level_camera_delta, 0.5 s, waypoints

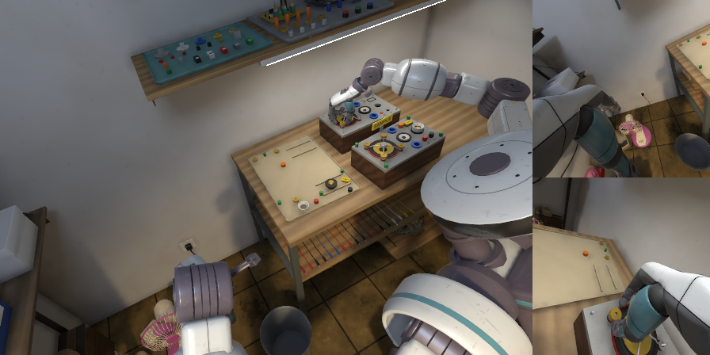R 210 806 1144, 0 100 -1, -94 0 34, 16, tips 20 32 153, 23 83 155, 8 54 93. L -232 652 309, 0 100 0, 69 0 -72, 119, tips 21 14 152, 30 -130 154, 6 -130 154. Base. Camera 944, -11 69 72, 99 16 0

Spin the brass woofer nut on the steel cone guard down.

R522500499501500500499t501501500i499500500m500500500 L500500499500500500500 B500500501
